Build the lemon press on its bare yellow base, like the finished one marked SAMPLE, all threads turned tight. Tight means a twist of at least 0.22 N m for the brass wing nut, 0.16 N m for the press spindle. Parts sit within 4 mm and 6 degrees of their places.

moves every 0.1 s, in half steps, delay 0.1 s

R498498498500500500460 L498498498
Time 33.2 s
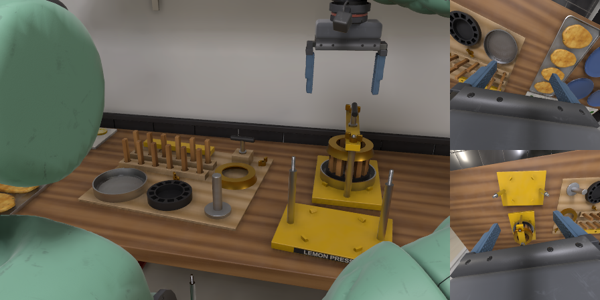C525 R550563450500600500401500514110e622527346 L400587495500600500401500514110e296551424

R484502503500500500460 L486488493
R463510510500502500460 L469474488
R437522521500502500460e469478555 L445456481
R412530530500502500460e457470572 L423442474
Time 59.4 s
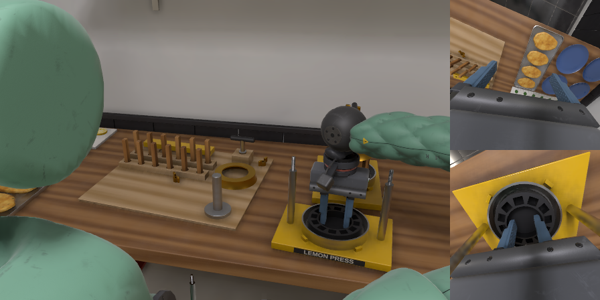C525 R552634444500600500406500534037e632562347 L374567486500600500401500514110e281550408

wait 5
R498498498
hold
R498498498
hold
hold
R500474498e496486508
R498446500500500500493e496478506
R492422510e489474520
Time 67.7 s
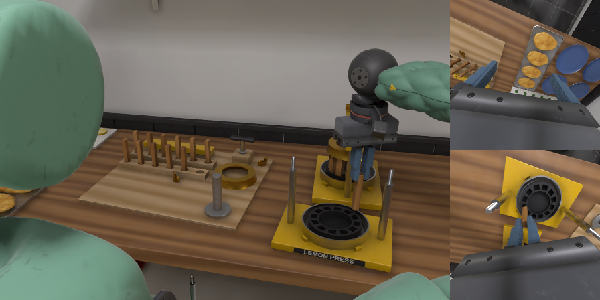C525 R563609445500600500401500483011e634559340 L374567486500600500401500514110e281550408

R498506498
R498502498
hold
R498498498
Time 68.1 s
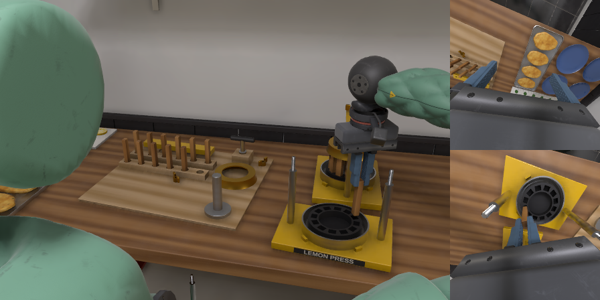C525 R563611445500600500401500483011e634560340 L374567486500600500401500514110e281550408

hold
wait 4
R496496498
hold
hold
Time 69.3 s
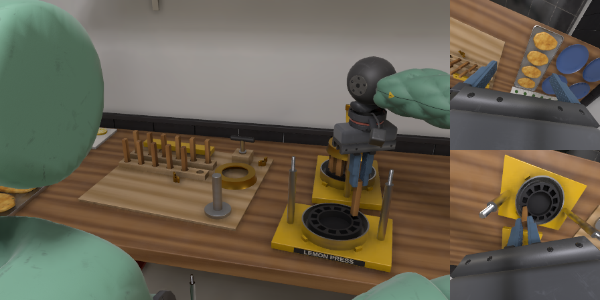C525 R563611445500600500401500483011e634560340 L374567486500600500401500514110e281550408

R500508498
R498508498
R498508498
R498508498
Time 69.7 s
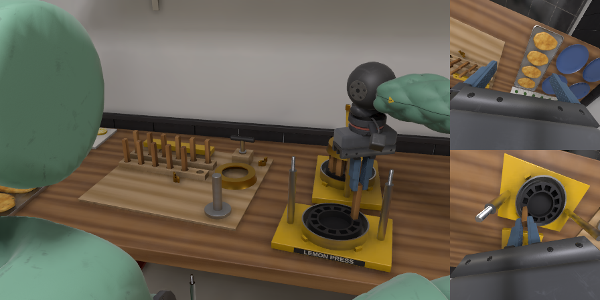C525 R563614445500600500401500483011e634560340 L374567486500600500401500514110e281550408

R498508498
R500508498
R500508498
R498504498
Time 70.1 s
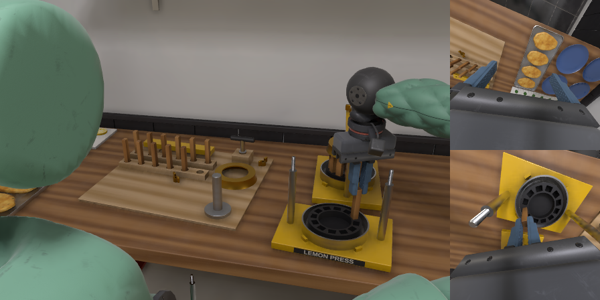C525 R563616445500600500401500483011e634561340 L374567486500600500401500514110e281550408

R498500498
hold
hold
R500500498500498500510
R500498498500498500509
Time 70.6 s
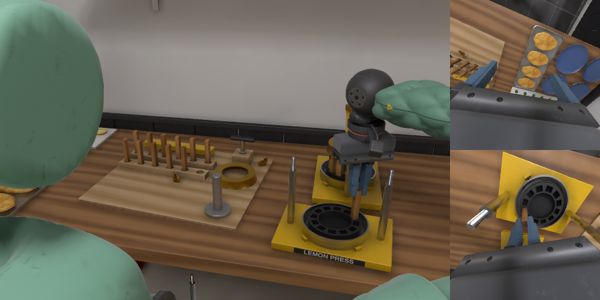C525 R563617445500600500401500483011e634562341 L374567486500600500401500514110e281550408

hold
hold
hold
hold
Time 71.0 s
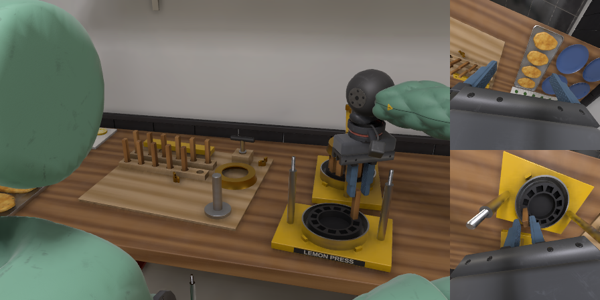C525 R563617446500600500402500483020e634562341 L374567486500600500401500514110e281550408

hold
R498498498
R498492498
R498470500e493482514
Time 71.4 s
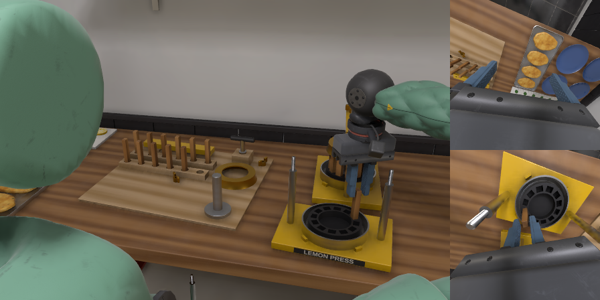C525 R563617445500600500402500482020e634562341 L374567486500600500401500514110e281550408

R494450504500502500510
R477450519500504500500
R456464538500508500500
R435484561500512500500
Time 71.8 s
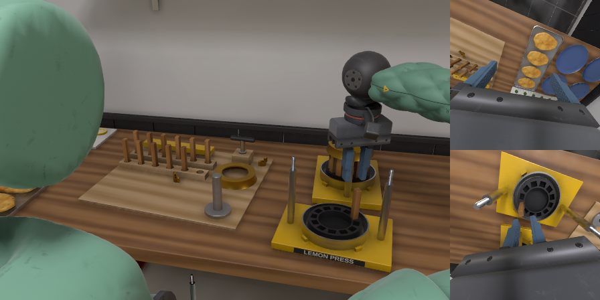C525 R559608449500600500401500485030e633558343 L374567486500600500401500514110e281550408

R418496576500514500500e451460612
R414498580500516500500e442460615
R412496582500516500500e436468617
R414498580502516500500e433474611
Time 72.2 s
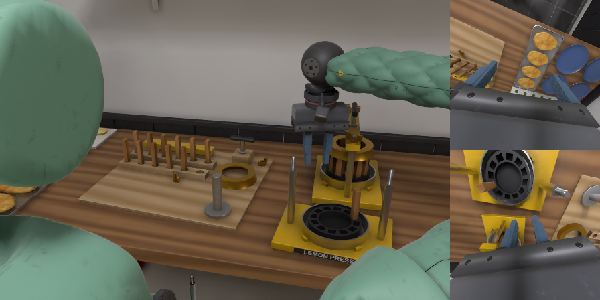C525 R542608466500600499400500496030e623549364 L374567486500600500401500514110e282550408

R416500578502516500500e429482607
R416498580502514500500e425488605
R414500582502514500500e417490606
R414500580502516502500e415492598
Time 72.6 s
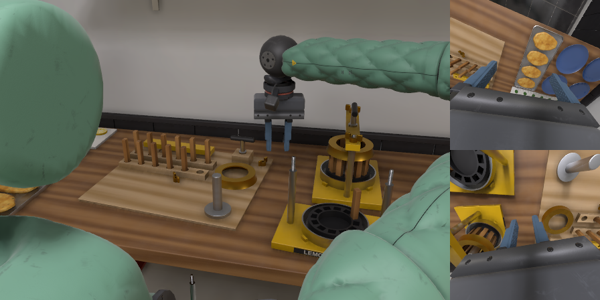C525 R520608486501600499400501509030e604543391 L373567486500600500401500514110e281550408

R414500582502516502500e409498596
R418498580502516500500e406502592
R416498582502516500500e400506591
R414498582502516500500e396510587
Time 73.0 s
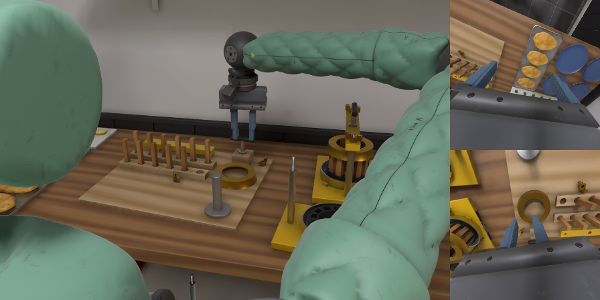C525 R500608505500600499402500521030e584541410 L373567486500600500401500514110e281550408

R418500578502514500500e394512579
R426502573502514500500
R439506561502512500500
R464520536502508500500
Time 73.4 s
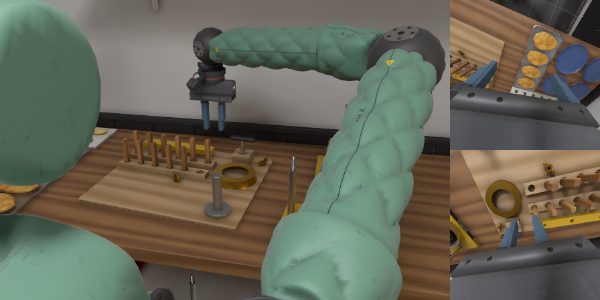C525 R483610521500600499405501532030e564543423 L373567486500600500401500514110e281550408

R485532515
R498524504
R502512498
R502506496
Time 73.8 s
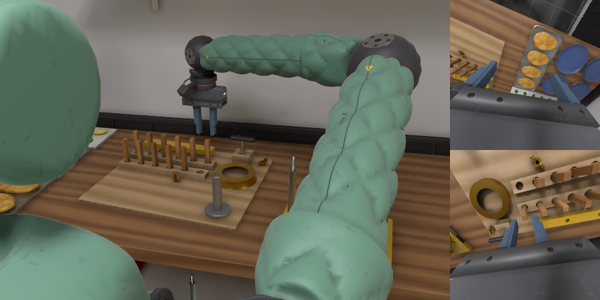C525 R481615524500600500406500533030e562545425 L373567486500600500401500514110e282550408

hold
R502498498
hold
hold
hold
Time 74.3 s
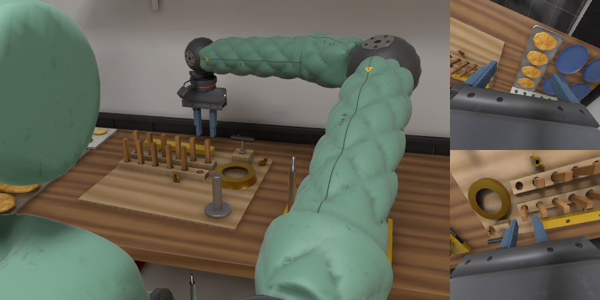C525 R481616524500600500406500533030e562546426 L373567486500600500401500514110e281550408

hold
hold
R504498496
hold
hold
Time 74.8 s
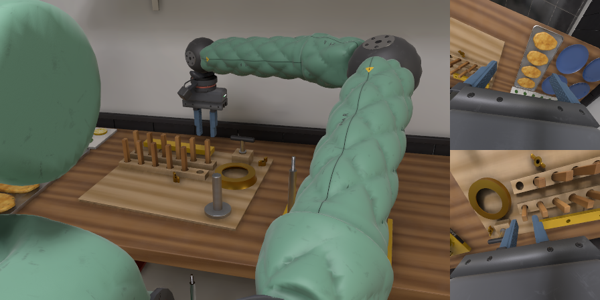C525 R481616524500600500406500533030e562546425 L373567486500600500401500514110e281550408

R502498498
R502512498500500502500
R502526498
R502526498
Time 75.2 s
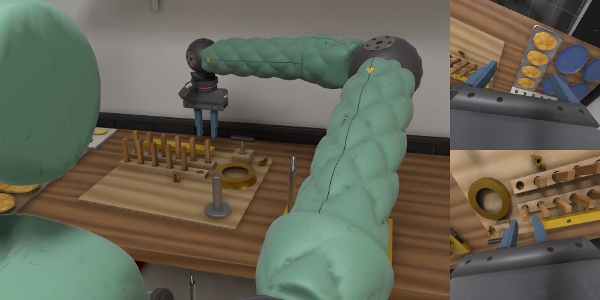C525 R481619524500600500406500533030e563548426 L373567486500600500401500514110e281550408

R502516498
R502508498
hold
hold
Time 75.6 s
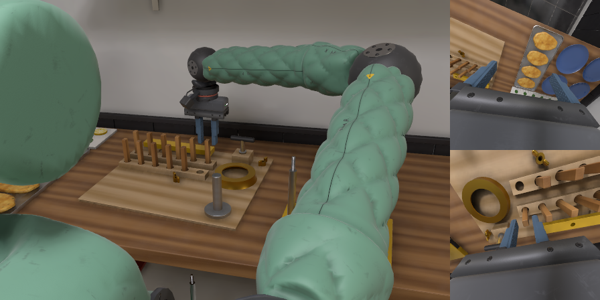C525 R482622524500600500406500533030e563549426 L373567486500600500401500514110e281550408

R500498498500500500470
hold
R502498496
hold
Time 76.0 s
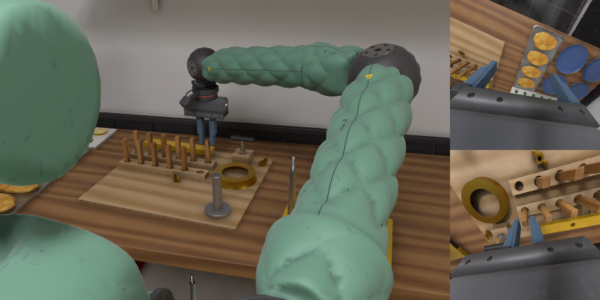C525 R481622524500600500406500533011e563550426 L373567486500600500401500514110e281550408

hold
hold
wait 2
R502470498e482492507
R506446494
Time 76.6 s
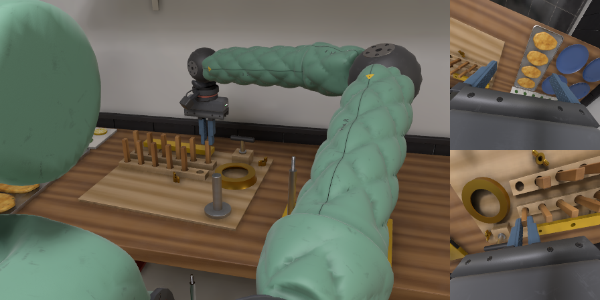C525 R482622524500600500406500533011e563550426 L373567486500600500401500514110e281550408

R519438477
R538446458
R561458437
R576470421
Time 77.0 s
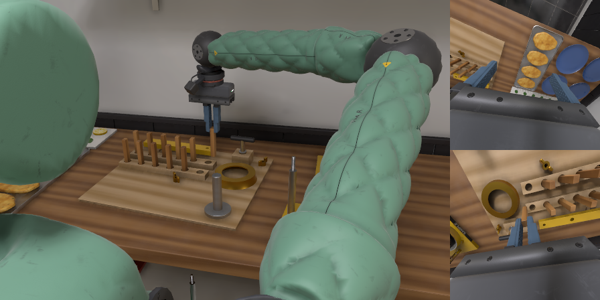C525 R487610518500600500406500533011e568543421 L373567486500600500401500514110e281550408

R582476414e577490442
R582474414e575490437
R580474414e573496435
R580474414
